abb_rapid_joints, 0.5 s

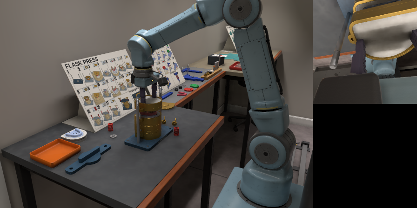R joints 6 14 14 104 -24 74 -12, 494 38 163, -1 0 -100, 0 -100 0, 65. Torso joints 423. Camera 4 786 483, 47 -81 -35, -86 -51 0
MoveAbsJ [6.3,13.7,13.7,104.1,-24.5,74.3,-11.7], vmax, fine, tool0;
g_MoveTo 65.2;
Set_torso [422.9];

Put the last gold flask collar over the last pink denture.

MoveAbsJ [6.2,14.3,13.6,104.3,-24.3,72.9,-11.1], vmax, fine, tool0;
g_MoveTo 71.1;
